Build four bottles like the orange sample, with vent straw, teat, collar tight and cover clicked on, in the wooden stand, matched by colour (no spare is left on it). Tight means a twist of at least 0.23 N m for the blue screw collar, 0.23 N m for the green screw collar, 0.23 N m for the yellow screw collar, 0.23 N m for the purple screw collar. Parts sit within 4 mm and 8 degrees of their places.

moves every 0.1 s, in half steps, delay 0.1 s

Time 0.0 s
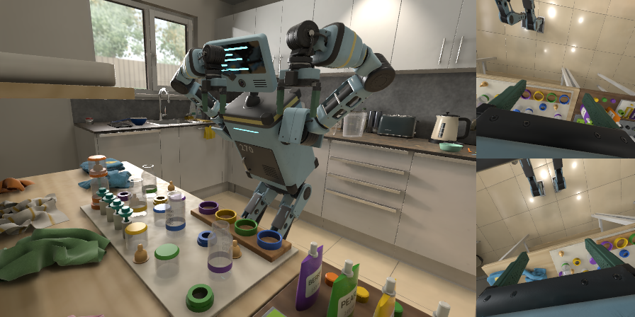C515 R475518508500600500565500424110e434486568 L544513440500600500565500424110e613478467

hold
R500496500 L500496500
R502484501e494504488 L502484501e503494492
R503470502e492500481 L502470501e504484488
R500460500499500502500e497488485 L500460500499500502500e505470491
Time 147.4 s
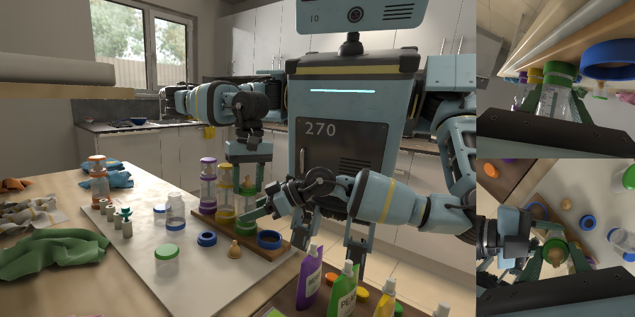C515 R508561402500600500401500483049e455505457 L506575402416550519478501402050e623554361

R500502500500602500500
R500502500498602499500
R500502500498602499500e500502503
R500502500500600497500
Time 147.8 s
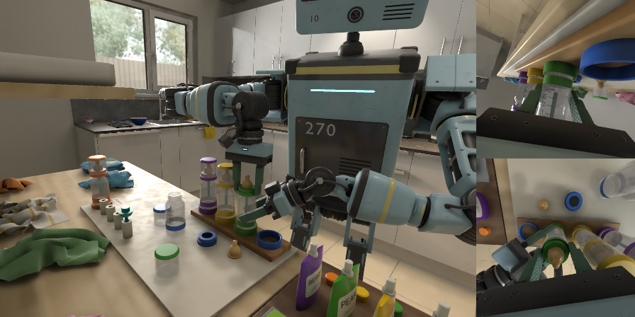C515 R508561402500600500418500557049e455506457 L506575402415550519478500402050e623554361

R500502500500600497500
R500502500500600500500
R500502500500602500500e501504498
R501502498498602499500
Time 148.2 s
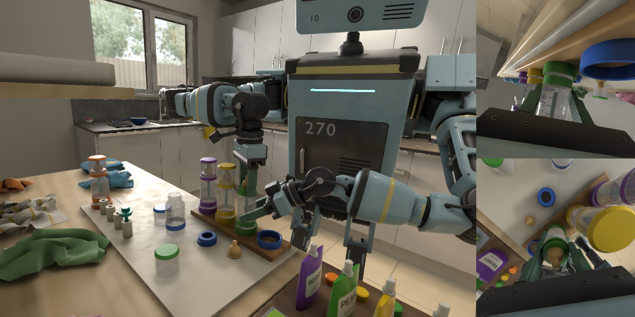C515 R508561402500600500480500598049e455507457 L506575402415550519478500402050e623553361

R501502498498602499500
R500502500498600499500
R500502500498602499500e500502500
R500502500500602500500
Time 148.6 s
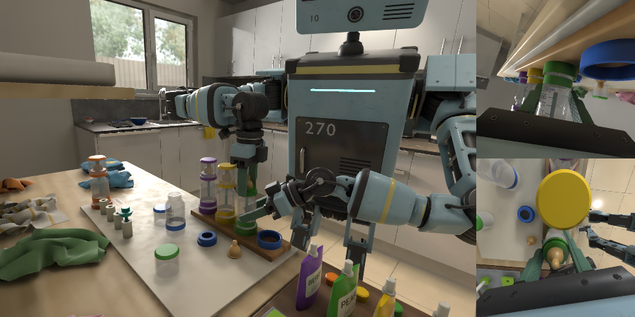C515 R508561402500600500554500584049e455509457 L506575402415550519478500402050e623554361

R500502500500600500500
R500502497500602500500
R498502499498600499500e502504501
R500502500498600499500
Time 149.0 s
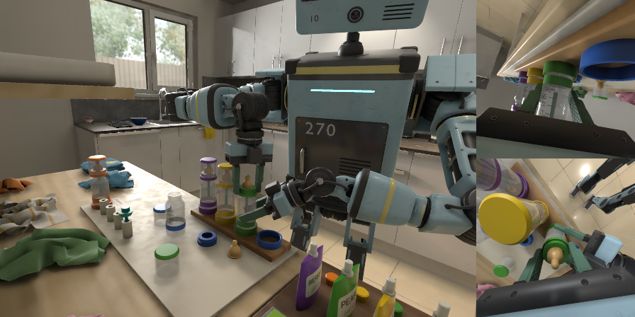C515 R508561402500600500597500523049e455510457 L506575402415550519479501402050e623554361

R500502500500602500500
R500502500501602498500
R500502500500602497500e500504500
R500502500500604500500
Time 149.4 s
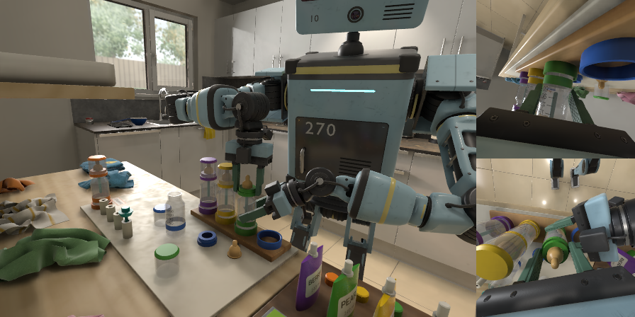C515 R508561402500600500586500450050e456511457 L506575402416550520477500403050e623553360

R500502500500604500500
R501500498500598500500
R500502500500560500500
R500500500498524499500
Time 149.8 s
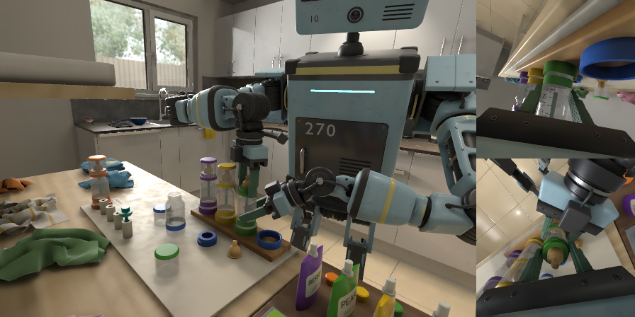C515 R508561402499600500533501406050e456513457 L506575402416550520477500403050e623553360

R500500500500506500493
hold
hold
hold
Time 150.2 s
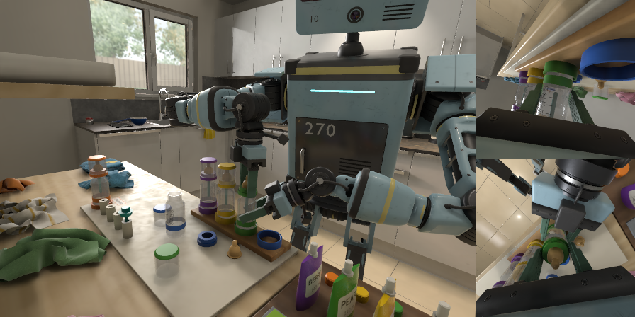C515 R508561402499600500528500404049e456513457 L506575402415550519478501402050e623554361

R500500500498534499500
R500500500500562497500e500500503
R500500500501546498500
hold
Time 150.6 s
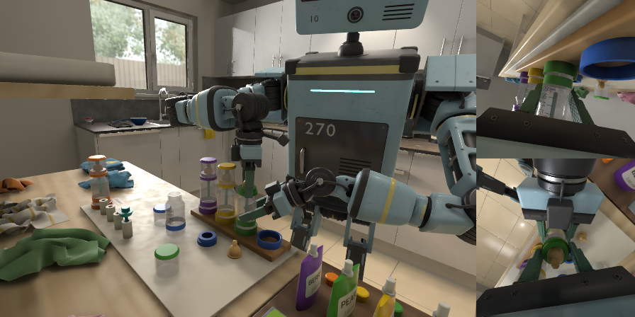C515 R508561402500600500503500400051e456513457 L506575402416550520477500403050e623553360

hold
hold
R498500499499504502510
hold
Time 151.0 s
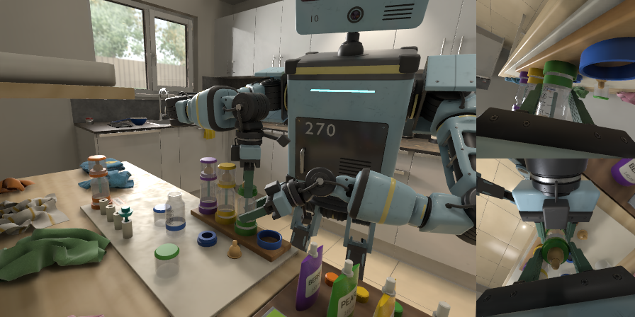C515 R508561402500600501500501400051e456513457 L506575402416550520477501403050e623553360

R500500500500502500500
hold
R500498500
R500484500
R497466498500498500500
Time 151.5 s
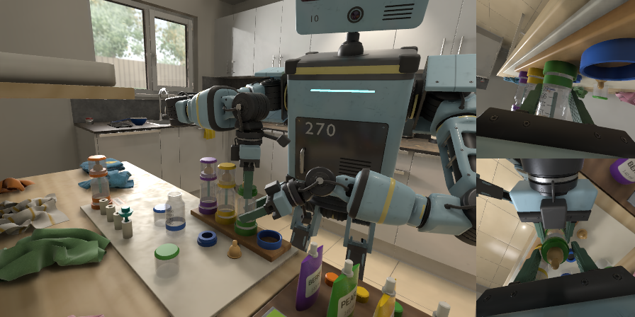C515 R508561402500600500499500400060e456513457 L506575402415550519479501402050e623554361

R484450488500492500500
R468448473500484500503
R451478459500474500500
R437512448500468500504
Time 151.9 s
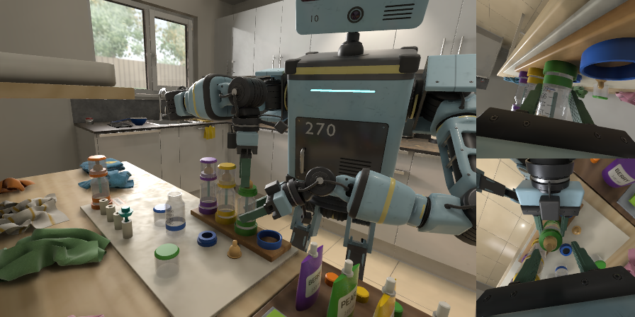C515 R504552399500600500505500400061e455508456 L506575402415550519479501402050e623554361

R432536444500466500500
R432544444499464502500
R433548443499464502500e508508483
R432548441499466502504
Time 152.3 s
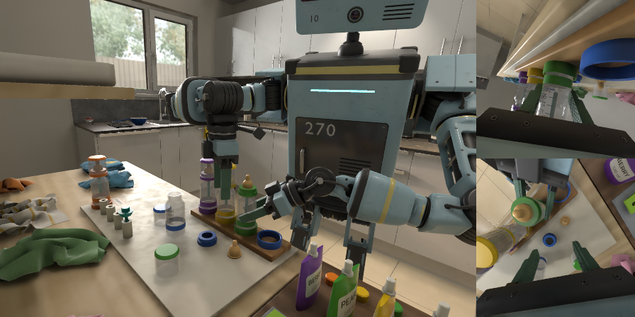C515 R490558387500600500530500405065e456510455 L506575402415550519479501402050e623554361

R430546440499466502500
R433548443499464502500
R438544446499466502500
R441540452499470502500
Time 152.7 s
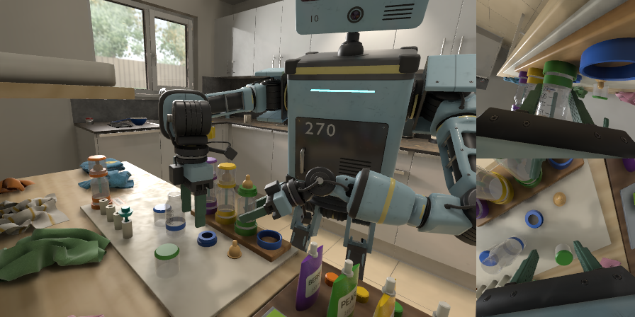C515 R475568374500600500554500416069e459513449 L506575402415550519479501402050e623554361

R456530463499478502500
R471522475499486502503
R487510487499492502500
hold
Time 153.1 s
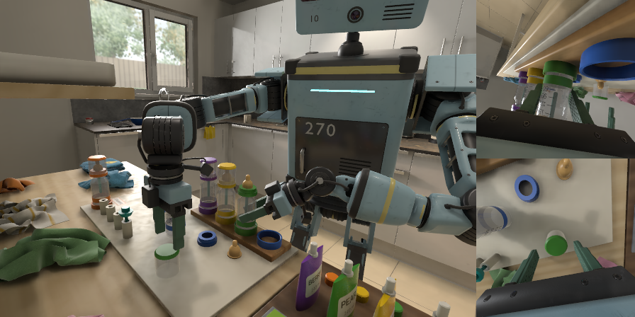C515 R465575366500600500568500427072e464515442 L506575402415550519479501402050e623554361

hold
hold
hold
R500512500
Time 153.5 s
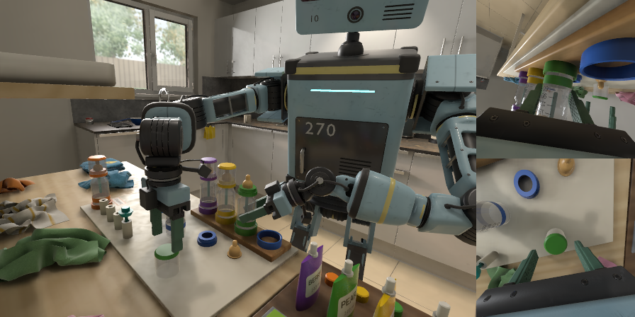C515 R465575366500600500569500428072e464515442 L506575402415550519478501402050e623554361

R500526500
R500536500
R500538500e507510495
R500532500
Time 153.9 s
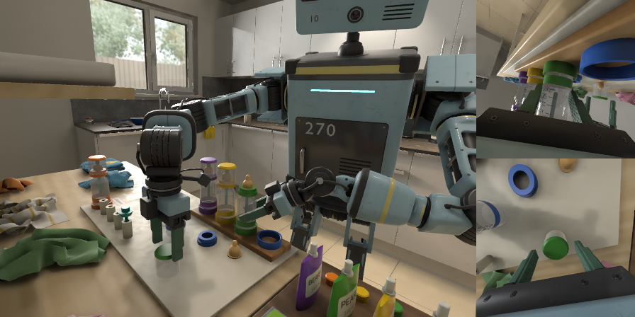C515 R465581366500600500569500428072e465517442 L506575402415550519479501402050e623554361

R500522500500500500468
R500516500
hold
hold
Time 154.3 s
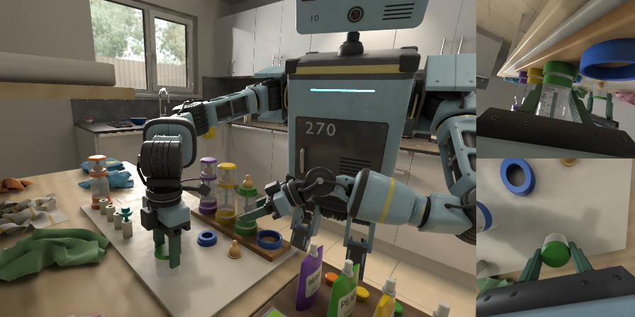C515 R465585365500600500569500428049e466519441 L506575402415550519479501402050e623553361

R500500500
hold
hold
R503482502
R509462507500498500500
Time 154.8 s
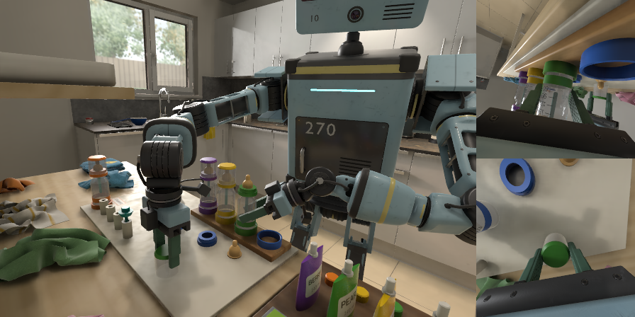C515 R465585366500600500569500428048e466519441 L506575402415550519479501402050e623553361

R525440520500492500500
R540430536500486500500
R551424545500482500500
R559426551501480498500e476466534
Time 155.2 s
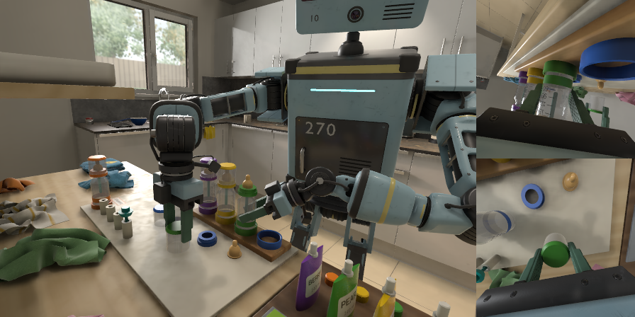C515 R471572371499600499574500433048e462514446 L506575402415550519478501402050e623553361

R563426552501480498500
R563426552503480500500
R562428551503480500500
R562426551501480498500
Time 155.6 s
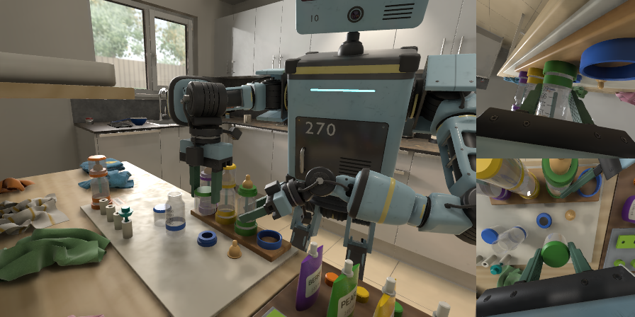C515 R485555382499600500584500445048e457508453 L506575402415550519478501402050e623553361

R565428553501478498500
R567432555500478500500
R568450556501478498500e498472503
R565472556503478500500
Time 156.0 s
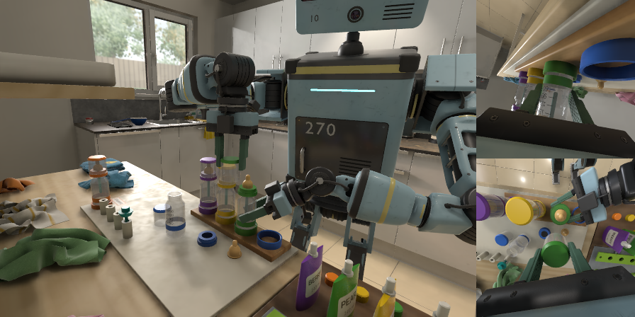C515 R499540394499600499591500459048e455502455 L506575402415550519478501402050e623553361

R549500541503484500500
R528518522501490498500
R511516509
hold
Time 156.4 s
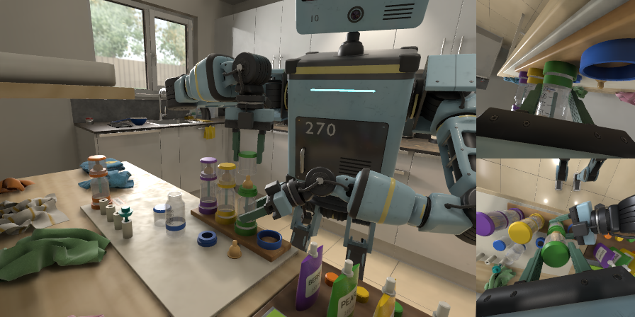C515 R507541402500600500595500469048e455501455 L506575402415550519479501402050e623553361

hold
R503512500
R503526500
R502542501
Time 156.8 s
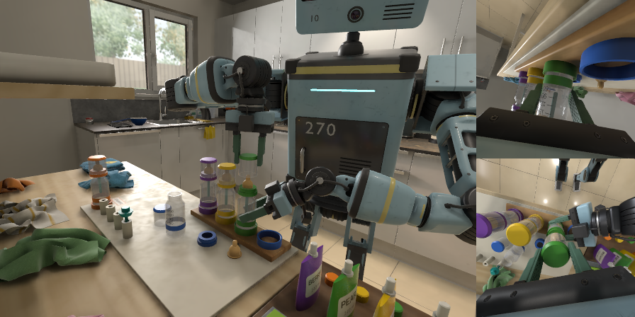C515 R508543402500600500595500469048e455501455 L506575402415550519479501402050e623553361

R502548501
R502542501
R500530500
R500524500
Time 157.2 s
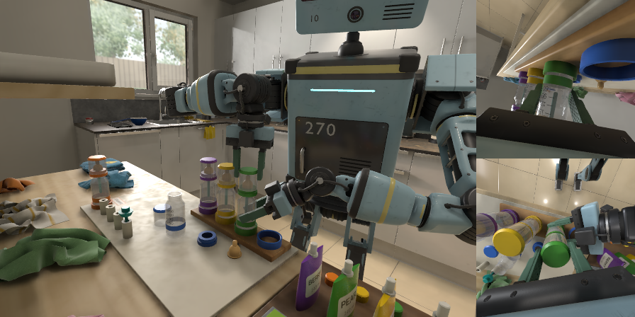C515 R508552402500600500595500469049e455506456 L506575402415550519479501402050e623553361

R500520500
R500522500
hold
R500512500
R502506501
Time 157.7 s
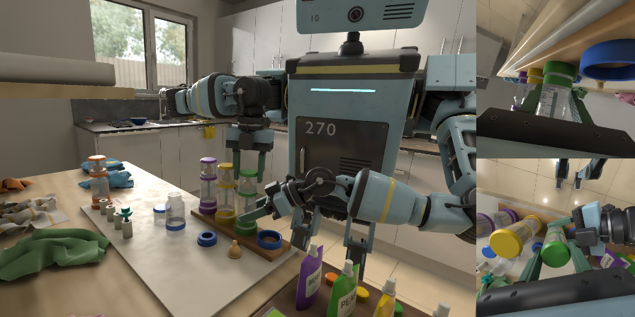C515 R508553402499600500595501469050e455507456 L506575402416550519479501402050e623553361

R502500501
R502494501
hold
R500494500
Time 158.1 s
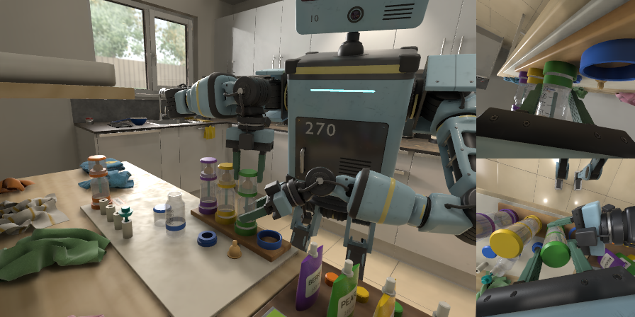C515 R508553402499600500595501469050e455507456 L506575402415550519479501402050e623553361

hold
hold
R500498500501500498514
hold
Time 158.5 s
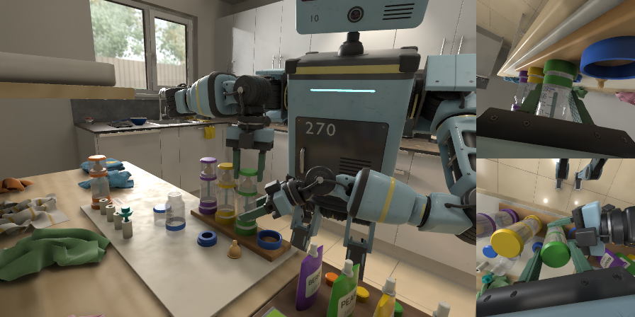C515 R508552402499600500595501469050e455507456 L506575402415550519479501402050e623553361

hold
hold
R500498500 L500500500500500500522
R500482500
R497462500 L503498500
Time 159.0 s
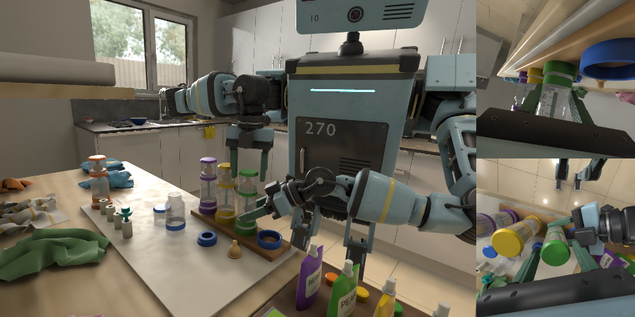C515 R508552402500600500595500469064e455507456 L506575402415550519478501402052e623553361

R489440501 L512492497
R473432502500500500497 L526486493
R439454500e486472537 L545476484
R408490501e481490556 L561472477
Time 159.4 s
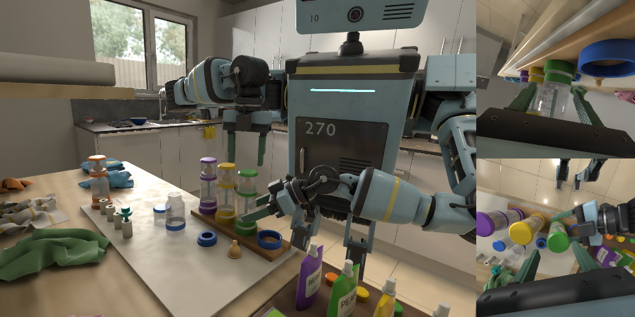C515 R505540402500600500595500469061e455501457 L509573401415550519478500402072e626553360

R395518501e482508562 L570478463e574470464
R396536503500500500497e487516556 L574486451e584462464
R403546500 L567492446e581458472
R408554501 L559502447e573460478
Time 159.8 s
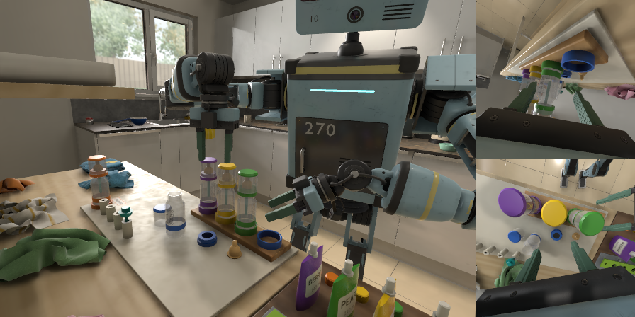C515 R484542402501600500595499469058e451501469 L524568394415550519479500402072e641547353

R413556501 L542504459
R423556501 L527502473
R446548501 L511502486
R470536499
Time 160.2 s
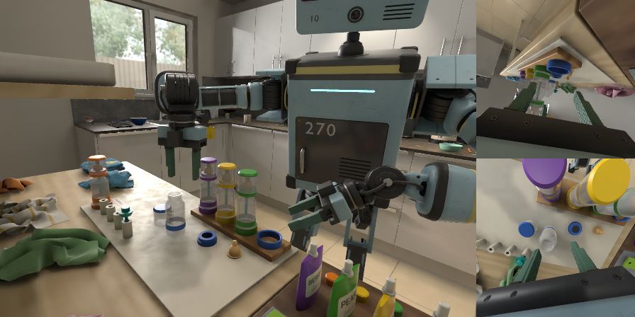C515 R465554402501600500595499469058e450506477 L534568385415550519479501402072e654540350

R488520499 L500500500
R497506500
R502500501
hold
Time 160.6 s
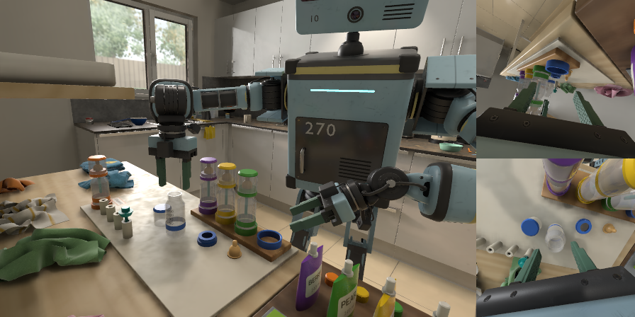C515 R461559402501600500595500469058e450507478 L535568385415550519478501402072e654539350

hold
hold
R500516500
R498534499
R498536499500500503500
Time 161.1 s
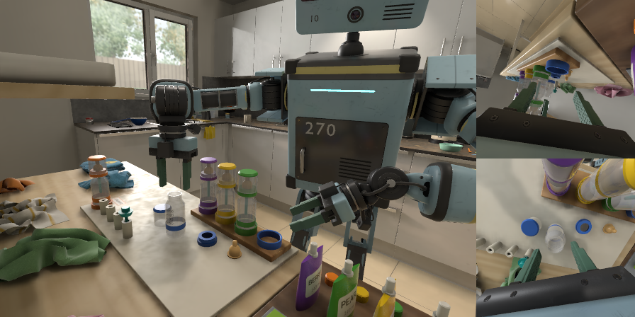C515 R461560402500600500595500469058e450508478 L535568385415550519479501402072e654539350

R501528498500500503472
R501518498
R500508500
hold
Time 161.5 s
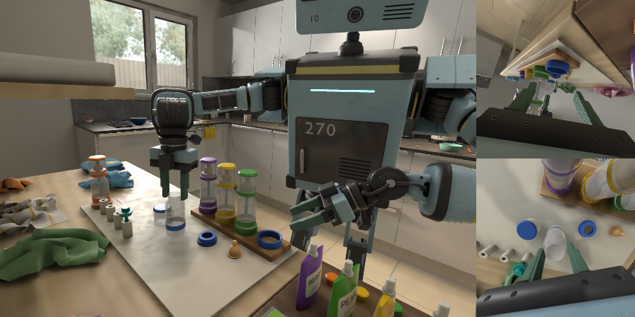C515 R461566402499600501595501469036e450510477 L535568385415550519479501402072e654540350

hold
R505486497500500500494
R513470490500498500500
R537462473
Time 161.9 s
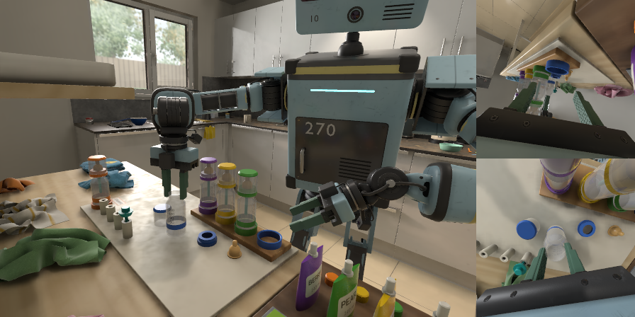C515 R462565402499600500595501470035e450510477 L534569385415550519479501402072e654540350

R562466457500498500500e508488445
R576474445500496500500e513490429
R581478439500496500500e518496422
R584482438501496498500e523498419
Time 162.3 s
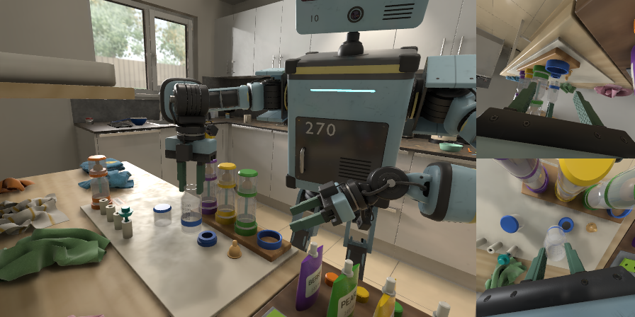C515 R475558392499600500596501472035e452508466 L535569385415550519479501402072e654539350

R584482441498496499500
R586486445498496499500
R590492456500496500500
R594496487500494500500
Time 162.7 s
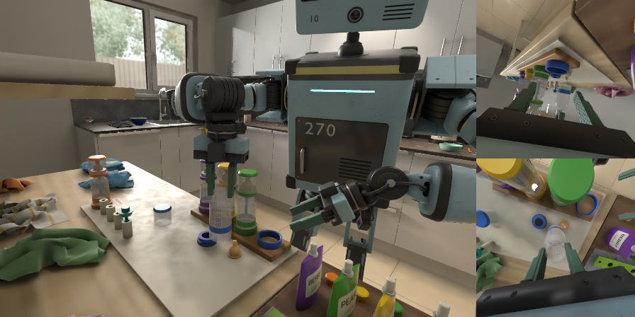C515 R494555379500600500597500475035e459508449 L535568385415550519479501402072e654540350

R596498520
R593500537498496499500e513502480
R580500537500496500500
R561500530501496498500
